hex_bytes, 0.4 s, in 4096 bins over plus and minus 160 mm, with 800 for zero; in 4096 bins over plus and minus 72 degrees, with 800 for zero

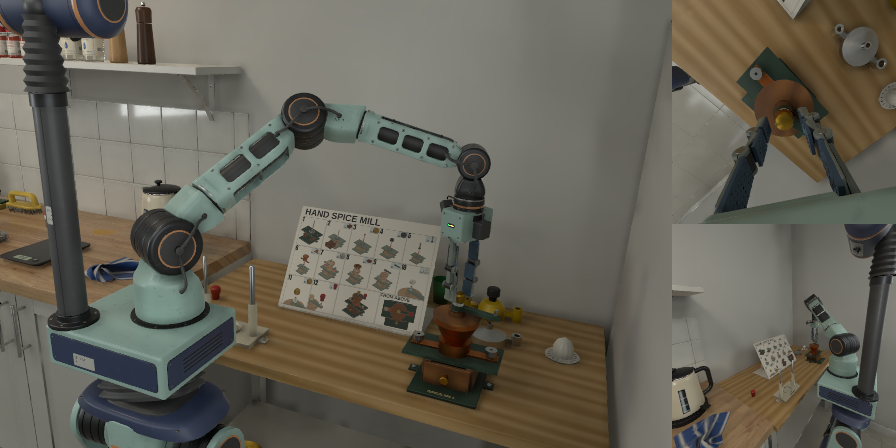R 284 484 1123, 0 100 1, 80 -1 60, 44. Base. Camera 706, 1 29 96, 100 -3 0

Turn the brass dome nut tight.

7FE7FF82B8008007FCF95800800800
